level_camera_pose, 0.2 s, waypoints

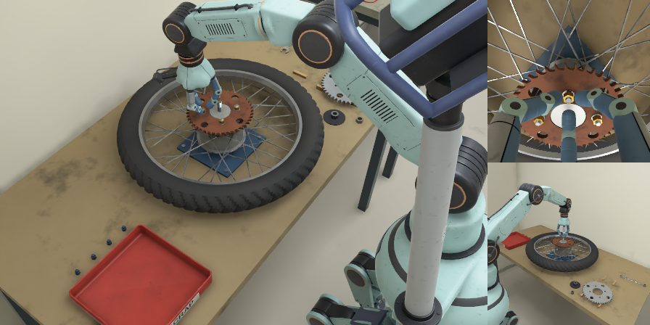R -114 928 1012, 10 100 2, 36 -6 93, 18, tips 0 -17 147, 15 8 146, -15 9 147. Base. Camera 1083, -1 75 66, 100 1 0
R472732503510600502536494593018t500500500i500500500m500500500 B500500500

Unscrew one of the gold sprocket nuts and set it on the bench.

R471732503510600502576491565017i500499500
